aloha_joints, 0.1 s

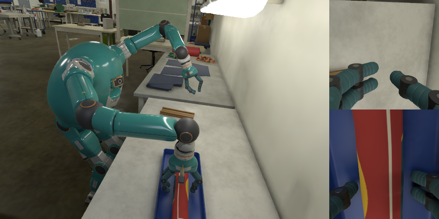R joints 81 74 -46 60 -97 91 -2, 595 -498 24, 5 0 -100, -99 -10 -5, 67, tips 0 -42 145, 12 41 147, -12 42 146. L joints 144 61 -113 107 -94 56 74, 597 118 141, 49 -4 -87, 87 -6 50, 14, tips 0 16 146, 12 -15 147, -12 -15 147. Torso joints 393. Base. Camera 588 -943 554, -14 87 -47, 98 20 8
[2.508, 1.059, -1.971, 1.865, -1.643, 0.978, 1.292, 0.11, 0.000, 0.016, 0.146, 0.012, -0.015, 0.147, -0.012, -0.015, 0.147, 1.419, 1.296, -0.800, 1.046, -1.694, 1.582, -0.040, 0.53, 0.000, -0.042, 0.145, 0.012, 0.041, 0.147, -0.012, 0.042, 0.146, 0.393, 0.000, 0.000, 0.000]

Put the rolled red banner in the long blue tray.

[2.508, 1.059, -1.971, 1.865, -1.644, 0.978, 1.292, 0.11, 0.000, 0.016, 0.146, 0.012, -0.015, 0.147, -0.012, -0.015, 0.147, 1.419, 1.296, -0.799, 1.047, -1.693, 1.581, -0.040, 0.53, 0.000, -0.042, 0.145, 0.012, 0.041, 0.146, -0.012, 0.041, 0.146, 0.393, 0.000, 0.000, 0.000]
